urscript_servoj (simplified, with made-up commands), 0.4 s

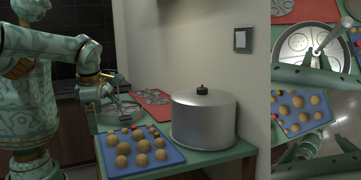R joints 48 109 -44 133 130 -83 64, 311 -393 169, 5 18 -98, -22 -96 -18, 110. L joints 95 26 -113 126 56 -86 122, 459 41 72, 61 -21 -77, -33 -94 0, 21. Torso joints 297. Base. Camera 279 -996 399, 25 94 -24, 96 -27 -6
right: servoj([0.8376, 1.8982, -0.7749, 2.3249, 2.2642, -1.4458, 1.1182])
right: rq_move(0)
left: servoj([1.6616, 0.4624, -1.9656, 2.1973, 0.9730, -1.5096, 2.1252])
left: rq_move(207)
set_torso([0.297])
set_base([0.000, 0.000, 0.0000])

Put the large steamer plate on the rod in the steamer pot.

right: servoj([1.0614, 1.5229, -1.0949, 2.2346, 2.0245, -1.6232, 1.3082])
left: servoj([1.6574, 0.4616, -1.9664, 2.1952, 0.9664, -1.5095, 2.1267])
left: rq_move(255)
set_torso([0.298])
set_base([0.000, 0.000, -0.0005])
